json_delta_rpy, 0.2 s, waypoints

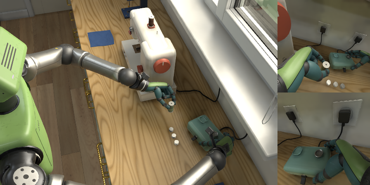R 757 -103 44, 0 69 -72, 100 0 -1, 96, tips 15 -13 122, 21 106 124, 4 106 124, -12 104 121, -28 101 104. L 633 77 125, 27 -71 -65, -94 -35 0, 9, tips 15 -30 124, 15 -64 125, 6 -45 63, -10 -42 56, -22 -40 52. Camera 210 -652 1144, 23 62 -75, 94 -35 0

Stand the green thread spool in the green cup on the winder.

{"right": {"position": {"x": 0.0, "y": 0.0, "z": -0.3}, "rotation": {"roll": 0.1, "pitch": 0.0, "yaw": 0.0}, "grip": 0.93, "thumb": {"thumb_x": -0.4, "thumb_y": 6.6, "thumb_z": 1.8}, "index": {"index_x": -0.9, "index_y": -4.5, "index_z": 1.9}, "middle": {"middle_x": 0.0, "middle_y": 0.1, "middle_z": -0.1}, "ring": {"ring_x": 0.3, "ring_y": -2.9, "ring_z": 1.2}, "little": {"little_x": 0.0, "little_y": 0.5, "little_z": 0.0}}, "left": {"position": {"x": 44.3, "y": -25.8, "z": 8.9}, "rotation": {"roll": 0.5, "pitch": -0.2, "yaw": 3.5}, "grip": 0.00, "thumb": {"thumb_x": 0.4, "thumb_y": -7.3, "thumb_z": -1.5}, "index": {"index_x": 1.2, "index_y": 7.0, "index_z": -1.2}, "middle": {"middle_x": 0.0, "middle_y": -0.2, "middle_z": -1.2}, "ring": {"ring_x": -0.9, "ring_y": -0.4, "ring_z": -0.2}, "little": {"little_x": 0.1, "little_y": -0.7, "little_z": -0.6}}}
